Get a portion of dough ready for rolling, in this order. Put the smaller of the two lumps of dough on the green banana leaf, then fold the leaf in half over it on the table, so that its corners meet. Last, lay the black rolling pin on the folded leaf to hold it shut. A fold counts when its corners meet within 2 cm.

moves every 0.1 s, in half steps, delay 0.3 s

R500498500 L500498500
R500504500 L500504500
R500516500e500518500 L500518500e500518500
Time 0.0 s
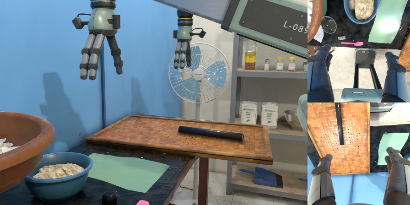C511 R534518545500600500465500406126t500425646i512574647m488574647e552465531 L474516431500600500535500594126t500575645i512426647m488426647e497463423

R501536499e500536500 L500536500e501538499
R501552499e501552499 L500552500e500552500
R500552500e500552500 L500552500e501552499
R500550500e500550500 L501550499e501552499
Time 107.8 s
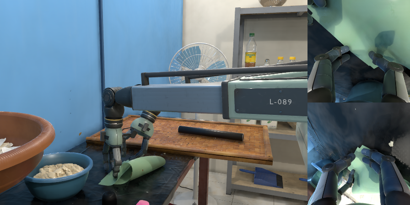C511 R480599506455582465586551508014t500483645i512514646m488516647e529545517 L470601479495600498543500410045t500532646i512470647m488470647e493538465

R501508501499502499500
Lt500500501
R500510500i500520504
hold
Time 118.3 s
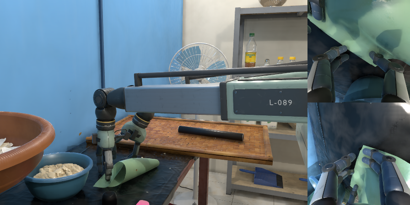C511 R472600501449586503586550507015t500483645i512517647m488515646e527543492 L465601473497600502538503407051t500534646i512464647m488468647e488538459

R500508500500504500500i500507502 L496502499t500502500
Rm500505502 L493504499
R500508500501506499500 L492504500
Ri500506502 L492502500
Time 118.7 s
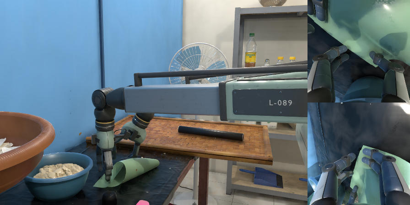C511 R472600501450586504586550507015t500483645i512517647m488515646e527543492 L465601473497600507537508408050t500534646i512466647m488468647e488537456

R500508500500504500500m500506502 L493502502
R500508500500504500500
L497502500
Ri500505501m500507502 Lt500501501
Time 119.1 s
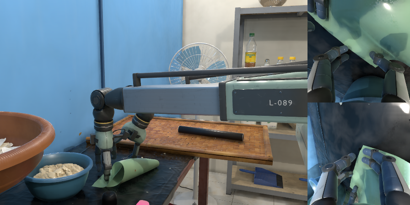C511 R472600501450586506587550505015t500483645i512517647m488514646e526543491 L464601473497600508537508408050t500534645i512467647m488468647e487537456

hold
hold
Rm500508503 L503504500504516501500t500501500
Ri500504501 L509504502506532503500
L511504502507542501500t500501500
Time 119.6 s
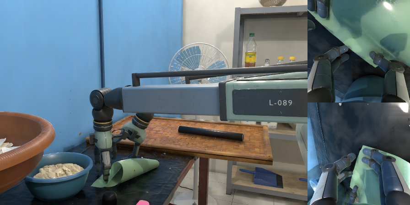C511 R472600501450586507587550503015t500483645i512517647m488514646e526543490 L463601474497600508537508408050t500534646i512467647m488468647e486537456

Rm500509503 L511504502506544500500t500501500
L511504502503546500500
Ri500503501 L510504501501546499500
Rm500510503 L510504501500546497500
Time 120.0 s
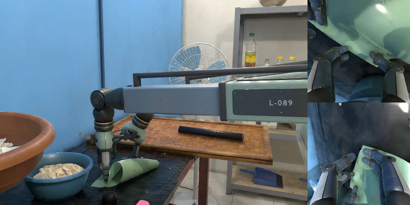C511 R472600501450586507587550503015t500483645i512517647m488514646e526543490 L464600474497599511523511403049t500534645i512467647m488468647e487537455

L511504499498546496500
Ri500502501 L511506499497546497500
Rm500511503 L511506499496546496500t500502501
L511506499496546496500
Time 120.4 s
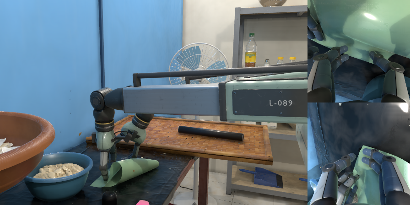C511 R472600501450586507587550503015t500483645i512517647m488514646e526543490 L467601474502599511495511401048t500533645i512467647m488468647e487537454

L510504498496546496500
Ri500501500m500511503 L511506497496546496500
R500508503m500511503 L511506494493546496500
Rm500511503 L512506492493546496500t500503501i500503499
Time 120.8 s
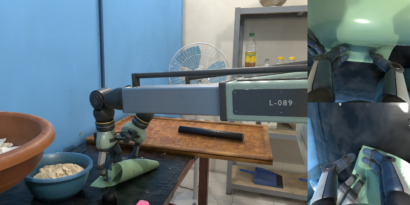C511 R472600501450586507587550503015t500483645i512517647m488515646e526543490 L469601474506600507467509406048t500533645i512466647m488468647e486537456

L511506491493544496500i500504499
Ri500501501m500511504 L509508492493532499500t500504501
L507510495492518503500i500504499
L505508497491508508500
